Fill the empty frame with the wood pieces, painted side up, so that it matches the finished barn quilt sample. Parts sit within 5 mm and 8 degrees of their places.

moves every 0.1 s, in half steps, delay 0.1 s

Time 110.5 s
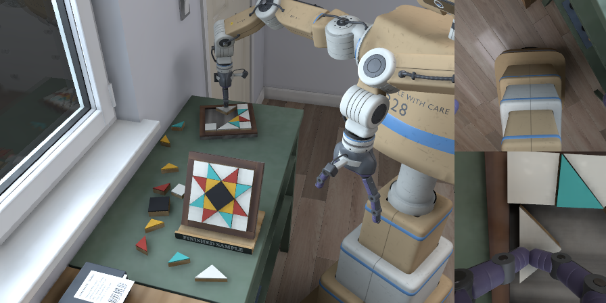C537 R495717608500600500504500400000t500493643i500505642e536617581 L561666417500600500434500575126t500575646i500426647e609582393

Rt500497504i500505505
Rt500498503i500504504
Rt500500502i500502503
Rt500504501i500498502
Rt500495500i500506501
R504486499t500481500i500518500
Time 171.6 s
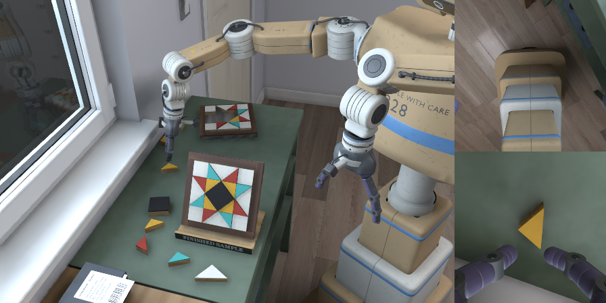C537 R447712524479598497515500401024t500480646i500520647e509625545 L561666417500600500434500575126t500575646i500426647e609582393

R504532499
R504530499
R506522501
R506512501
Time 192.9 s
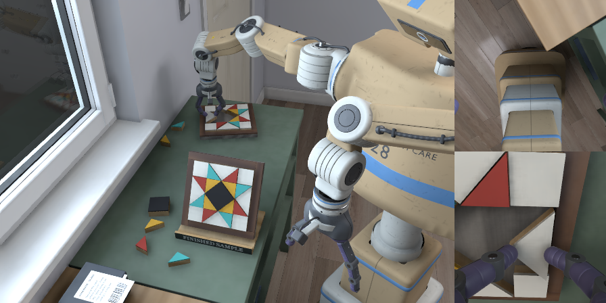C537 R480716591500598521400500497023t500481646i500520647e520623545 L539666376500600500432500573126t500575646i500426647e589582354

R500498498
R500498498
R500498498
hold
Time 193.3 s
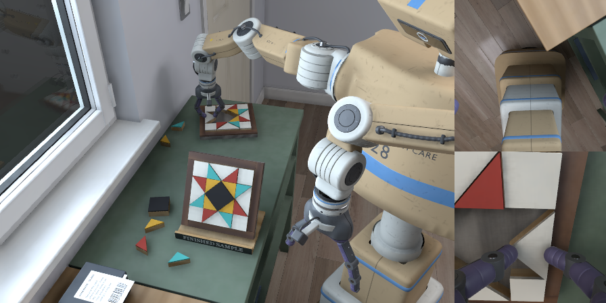C537 R479717591500598521400500497023t500481646i500520647e518624544 L539666376500600500432500573126t500575646i500426647e589582354

Ri500486495
R503498495t500512496i500484494
Rt500514495i500481493
R504496497t500515494i500479491
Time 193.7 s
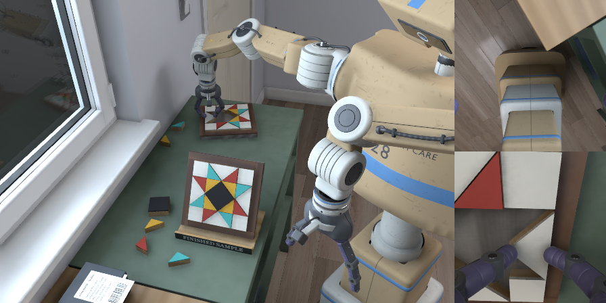C537 R479717591500598521400500497023t500480646i500520647e517625544 L539666376500600500432500573126t500575646i500426647e589582354

Rt500517493i500476490
Rt500515494i500479491
Rt500514494i500481492
Rt500506497i500491496
Rt500497499i500502499
Rt500494500i500506500
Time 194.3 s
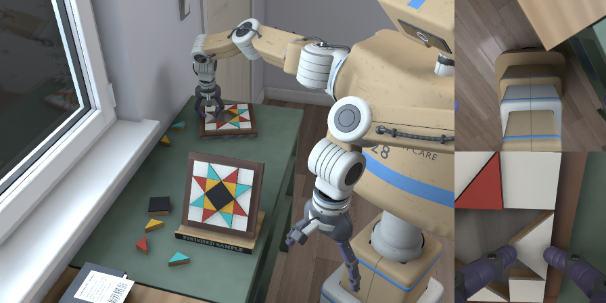C537 R479718591500598521400500497023t500480646i500519646e517625544 L539666376500600500432500573126t500575646i500426647e589582354

Rt500493500i500508500
Ri500506501
Rt500498500
hold
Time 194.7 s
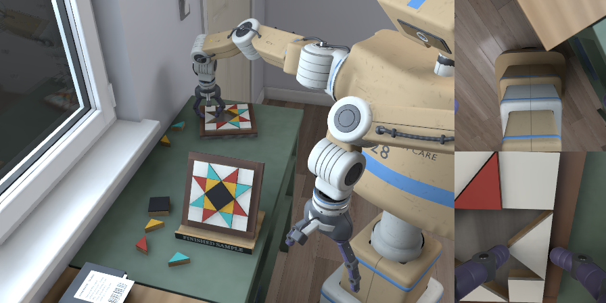C537 R479717591499598521400500497037t500473646i500526647e517625544 L539666376500600500432500573126t500575646i500426647e589582354

Rt500501500
hold
R505486495500498500500
R505472495500494500500
R500464476498474500500
R491458445498444500500
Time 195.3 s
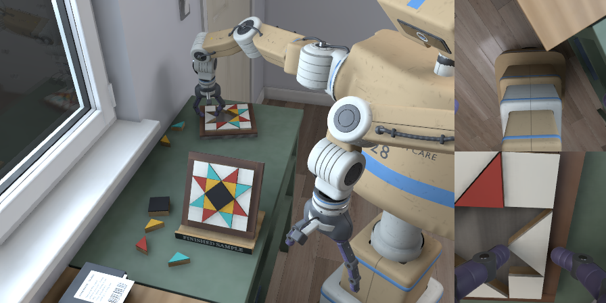C537 R479714590499598521400500493037t500473646i500527647e521621546 L539666376500600500432500573126t500575646i500426647e589582354

R481458416500426500500
R473470391500420500500
R469484379500422500500e515490506
R468488375498424500500e504498501
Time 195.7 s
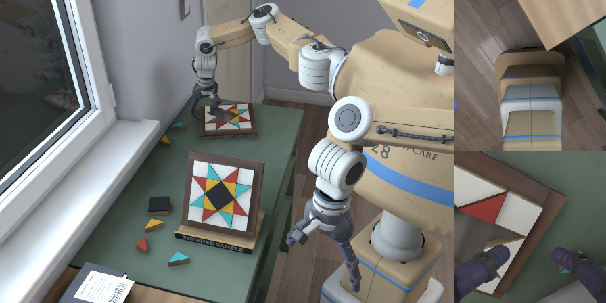C537 R475708574490598518414500449037t500474646i500527647e529615550 L540666376500600500432500573126t500575646i500426647e589582354

R468492375498428500500
R469494377498428500500
R466494374498426498500
R466496376498428498500
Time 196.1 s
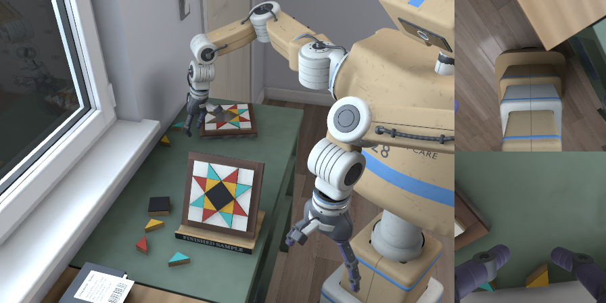C537 R467706547481598511455501411037t500474646i500527647e528614549 L539666376500600500432500573126t500575646i500426647e588582354

R466496376498428500500
R466496376498428500500e443512472
R466496376498428500500e437514461
R467498380498430500500e432512454
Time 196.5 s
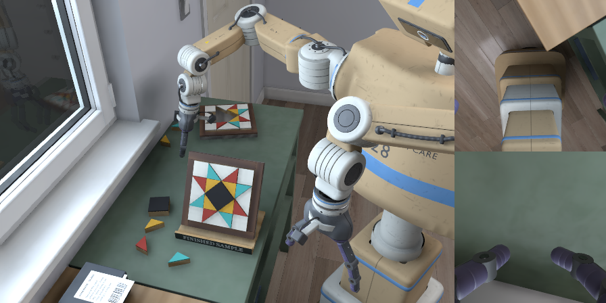C537 R459706520479598499508501400037t500474646i500527647e517615544 L539666376500600500432500573126t500575646i500426647e588582354

R469500381500432500500
R468498386500434500500
R471500391498436500500
R472500397498440500500
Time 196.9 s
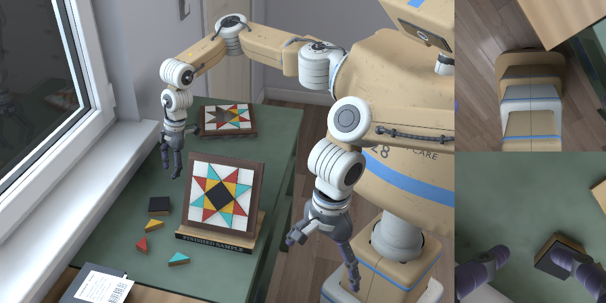C537 R451707494483598489556500417037t500474646i500527647e502617533 L539666376500600500432500573126t500575646i500426647e589582354

R473500403500444500500
R475502405500444502500
R474504401500440502500
R469504393500434500500e449508384
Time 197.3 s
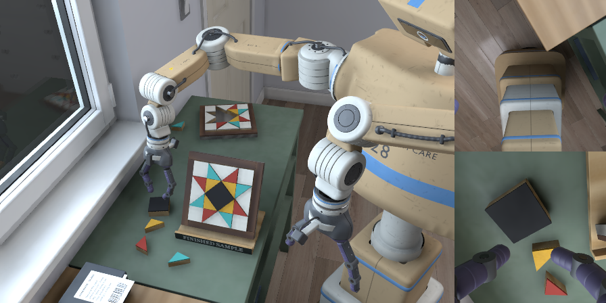C537 R445708472490598482586500450037t500474646i500527647e490620518 L539666376500600500432500573126t500575646i500426647e589582354

R469508390500430500500e456504363
R471512391498426502500e464506348
R479510416498438502500
R486504450501458504500
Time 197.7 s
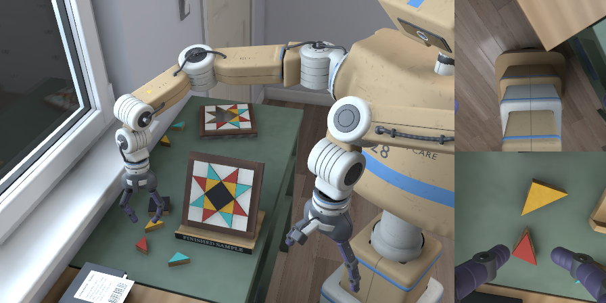C537 R438711448502598479600498500037t500474646i500527647e481622489 L539666376500600500432500573126t500575646i500426647e589582354

R494502477501478504500
R501500492500492502500
hold
hold
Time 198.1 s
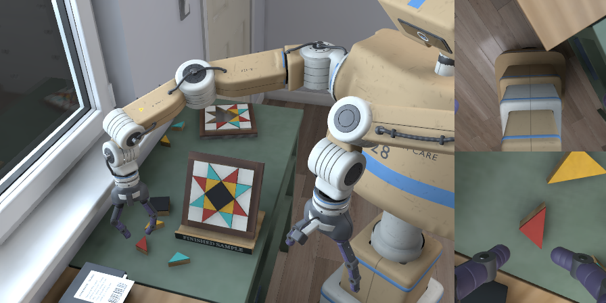C537 R435712441505598480598500521037t500474646i500527647e481623475 L539666376500600500432500574126t500575646i500426647e589582354

hold
hold
hold
R509494503
hold
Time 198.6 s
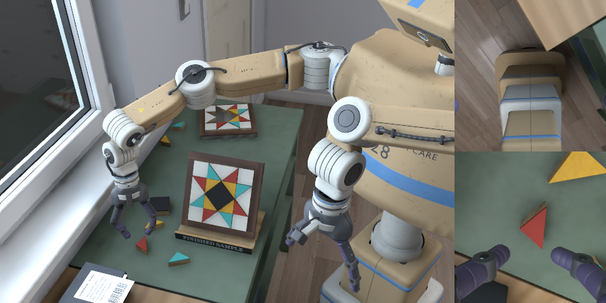C537 R435712441504598480598500521037t500474646i500527647e481623475 L539666376500600500432500573126t500575646i500426647e589582354

hold
hold
R509510503
R507526503500498500500
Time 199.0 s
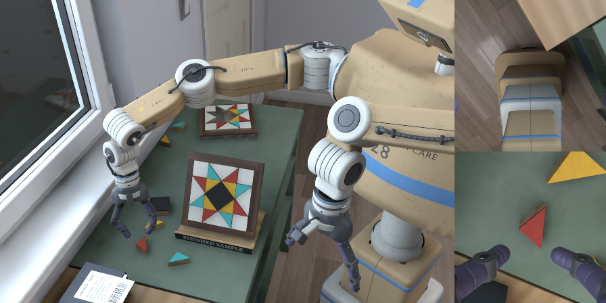C537 R436712441504598480598500521037t500474646i500527647e481623475 L539666376500600500432500573126t500575646i500426647e589582354

R507532503
R507530503
R506522501
R506512501
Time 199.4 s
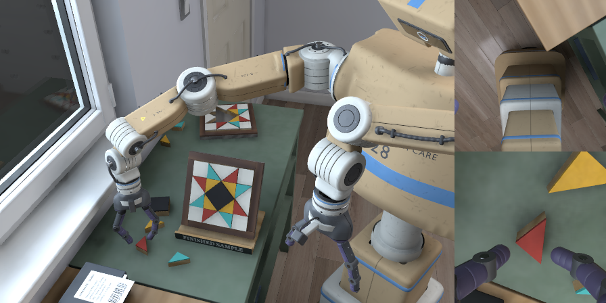C537 R436719441505598480598499522037t500474646i500527647e481627473 L539666376500600500432500573126t500575646i500426647e589582354

R504502501
R506498501
hold
hold
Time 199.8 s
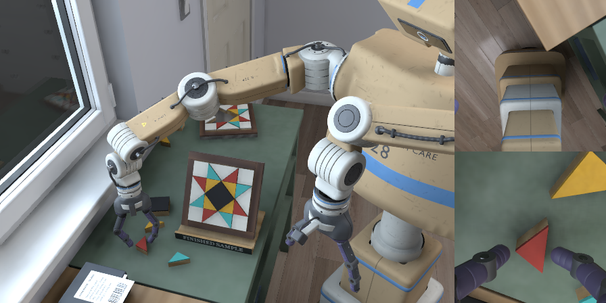C537 R436721441505598480598500522037t500474646i500527647e482629471 L539666376500600500432500573126t500575646i500426647e589582354

Rt500505500i500494500
hold
hold
Rt500505500i500494500
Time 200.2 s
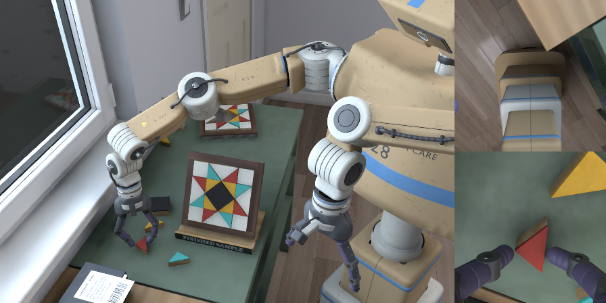C537 R436721441505598480598500522028t500478646i500522647e482629472 L539666376500600500432500573126t500575646i500426647e589582354

Rt500505500i500494500
Ri500494500
Rt500501500i500498499
Rt500505498i500491496
hold
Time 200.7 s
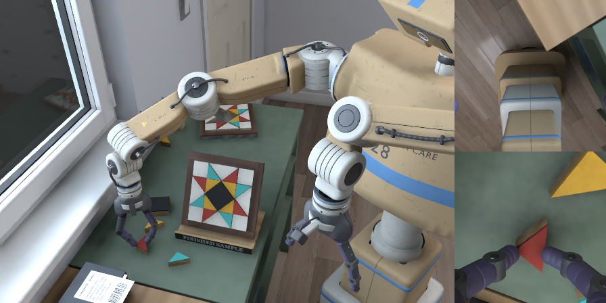C537 R436721441505598480598500521019t500482646i500517647e482629472 L539666376500600500432500573126t500575646i500426647e589582354

Rt500506498i500490497
R506496501t500505499i500491498
R506494501t500506498i500490497
R506490501t500507498i500489496
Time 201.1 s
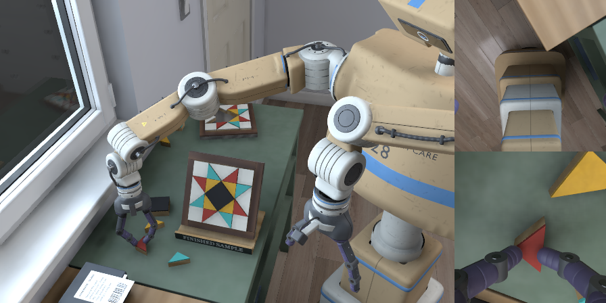C537 R436721441505598480598500522012t500485645i500514646e482629472 L539666376500600500432500573126t500575646i500426647e588582354

R509474503500504500500t500508497i500488495
R512456510500512500500i500487494
R520444537500530500500t500509496i500486494
R529444570500548500500t500510496i500484493
